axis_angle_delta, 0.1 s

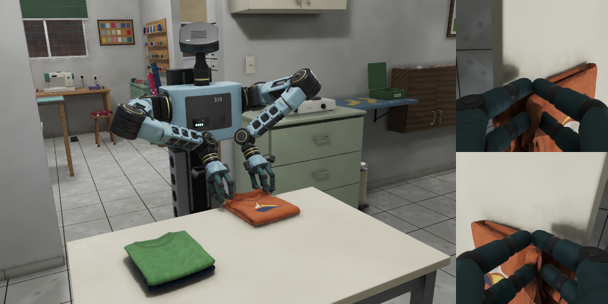R 409 -72 42, 67 6 -74, -74 -7 -67, 0, tips 19 -8 130, 19 7 130, -19 16 129, -19 -3 128. L 391 104 34, 66 6 -75, 74 6 67, 0, tips 18 7 130, 19 -7 130, -19 -8 128, -19 11 129. Base. Camera 1503 -558 548, -87 40 -27, 42 90 -4

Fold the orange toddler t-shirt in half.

right position: 0.1 0.0 0.3; rotation: 0.38 0.92 0.00 1.0; gripper: 3.1; thumb: 0.0 -1.7 0.1; index: 0.0 1.7 0.1; middle: 0.0 0.9 0.2; ring: 0.0 -2.4 0.2
left position: 0.1 0.0 0.4; rotation: -0.11 0.99 0.02 0.3; gripper: 3.1; thumb: 0.0 1.6 0.1; index: 0.0 -1.7 0.1; middle: 0.0 -1.9 0.3; ring: 0.0 1.5 0.1
